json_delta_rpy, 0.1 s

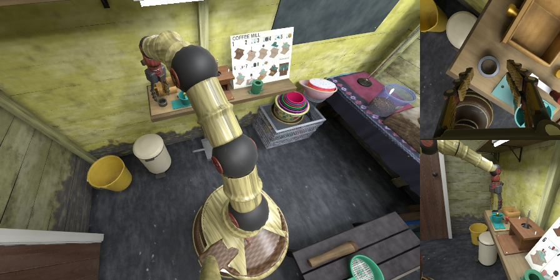R 775 -11 864, 13 4 -99, 33 -94 0, 67. Base. Camera 36 152 1484, 44 -30 -84, -56 -83 0

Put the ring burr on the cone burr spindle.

{"arm": {"position": {"x": -0.5, "y": 0.8, "z": -10.6}, "rotation": {"roll": 0.3, "pitch": 0.0, "yaw": 1.2}}}
